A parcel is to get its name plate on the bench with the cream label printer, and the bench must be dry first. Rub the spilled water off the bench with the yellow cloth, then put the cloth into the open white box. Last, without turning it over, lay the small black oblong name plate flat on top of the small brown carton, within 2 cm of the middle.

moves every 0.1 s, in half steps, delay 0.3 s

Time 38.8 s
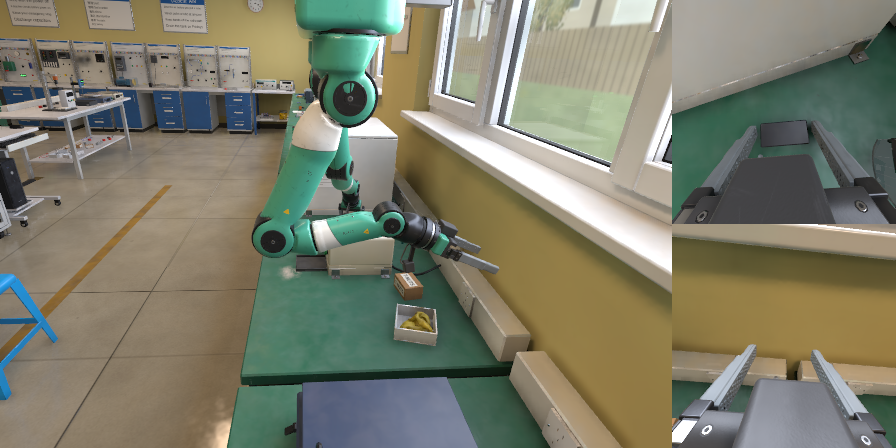C524 R585599441592539507508500400080e467581432 L522668647511583555598500481080e502582564

L499506498500500500460
L499506498500500500460
hold
L500506500500500500460
L499506498498500501490
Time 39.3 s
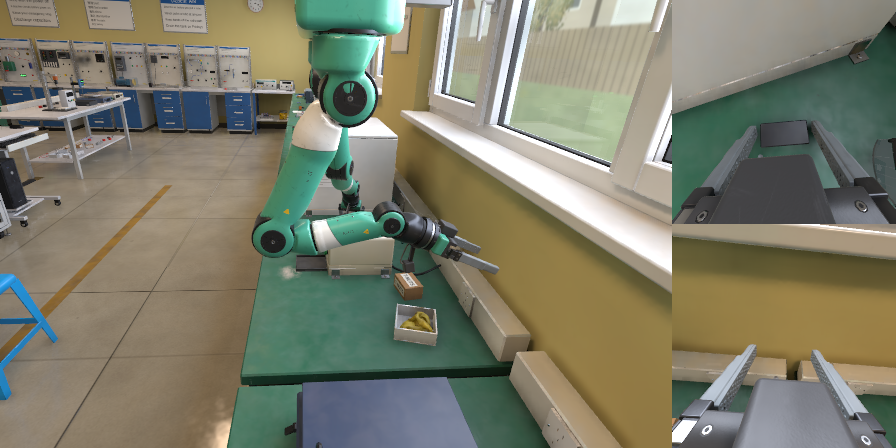C524 R585599441592539507508500400080e467581432 L522668647511583555598500481069e502582564

L499502498498502501490
L496478491500508500490
L493448479504516498500
L491408467508526499500
L489380457514532497500
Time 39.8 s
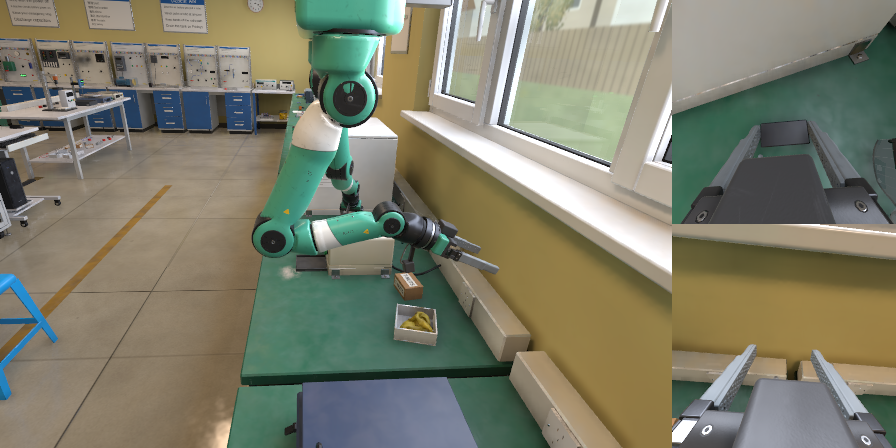C524 R585599441592539507508500400080e467581432 L522668647511583555598500480069e502583564

L493368451521536493500
L498370447530536488500
L509382438533536484500
L522396426534536484500
L541414410530538483500
